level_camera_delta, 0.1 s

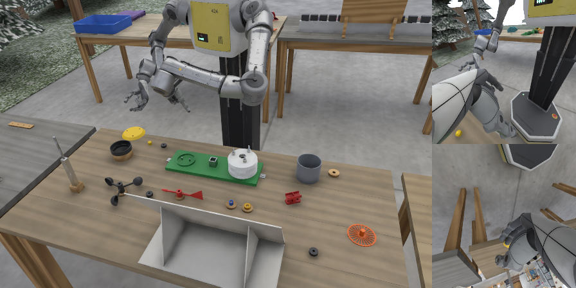R -513 771 1444, -70 21 -68, 51 81 -27, 32, tips 15 26 134, 25 75 135, 7 75 135, -11 43 72. L -192 673 1236, 42 88 21, 48 -2 -88, 59, tips 10 1 134, 16 -102 136, 7 -47 80, -11 -43 71. Base. Camera 847, -4 59 81, 100 7 0

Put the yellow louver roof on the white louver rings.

R515501485504487515501t500500500i500500500m500500500r500500500 L500500500t500501500i500500500m500500500r500500500 B500500500
